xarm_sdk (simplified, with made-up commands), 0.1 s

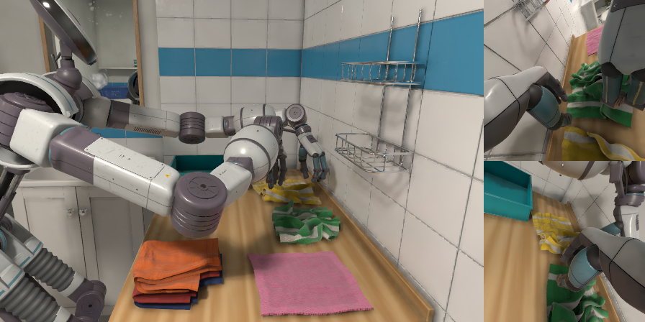R 805 25 132, 0 -1 -100, 66 75 -1, 33, tips 21 31 153, 30 84 154, 6 85 154. L 962 44 139, 3 0 -100, -34 94 -1, 32, tips 22 -32 152, 30 -83 154, 6 -86 154. Base. Camera 414 -1132 543, 22 94 -26, 97 -22 1
right.set_servo_cartesian([804.9, 24.7, 132.1, -179.6, 0.0, 138.8])
right.set_gripper_position(234)
right.move_thumb(21.4, 31.4, 152.7)
right.move_index(29.8, 84.3, 154.3)
right.move_middle(6.0, 85.1, 154.4)
left.set_servo_cartesian([962.4, 44.1, 138.6, -179.3, 1.4, -160.0])
left.set_gripper_position(227)
left.move_thumb(21.5, -32.2, 152.3)
left.move_index(29.6, -82.6, 153.9)
left.move_middle(5.8, -86.3, 154.0)
base.move(0.0, 0.0, 0.0)

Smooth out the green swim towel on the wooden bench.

right.set_servo_cartesian([817.6, 32.1, 111.8, -179.9, 0.2, 139.5])
right.set_gripper_position(249)
right.move_thumb(21.5, 30.0, 153.1)
right.move_index(30.3, 85.5, 154.2)
right.move_middle(6.0, 85.8, 154.2)
left.set_servo_cartesian([974.4, 30.1, 117.9, -179.0, 3.1, -161.1])
left.set_gripper_position(237)
left.move_thumb(21.4, -30.5, 153.2)
left.move_index(29.6, -84.3, 154.4)
left.move_middle(5.8, -85.5, 153.8)
base.move(-0.2, 0.0, 0.0)
